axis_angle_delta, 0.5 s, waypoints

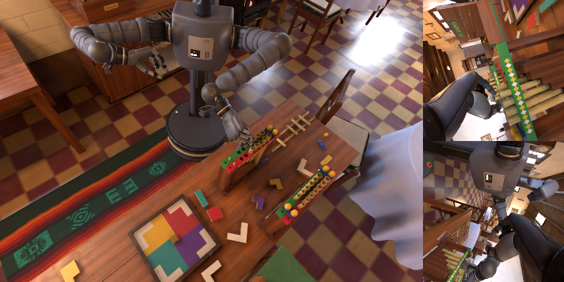R 418 -122 1121, 31 84 -44, -93 35 2, 14, tips 15 27 124, 15 67 125, 6 43 74, -10 40 66, -21 39 60. L 627 236 1036, 1 88 -48, -100 2 2, 10, tips 16 -29 124, 15 -64 126, 6 -44 72, -10 -42 64, -22 -41 58. Base. Camera 1093 72 1730, -53 3 -84, -7 99 8

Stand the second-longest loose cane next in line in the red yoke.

right position: 0.0 0.1 0.1; rotation: -0.39 -0.92 0.01 0.2; gripper: 1.3; thumb: 0.0 0.0 0.0; index: 0.0 0.0 0.0; middle: 0.0 0.0 0.0; ring: 0.0 0.0 0.0; little: 0.0 -0.1 -0.1
left position: -4.5 6.7 3.0; rotation: -0.86 0.36 -0.37 17.6; gripper: 1.5; thumb: 0.0 0.4 0.0; index: 0.0 -0.4 0.0; middle: 0.0 0.0 0.1; ring: 0.0 0.1 0.2; little: 0.1 0.2 0.2
base: 0.0 0.0 0.1
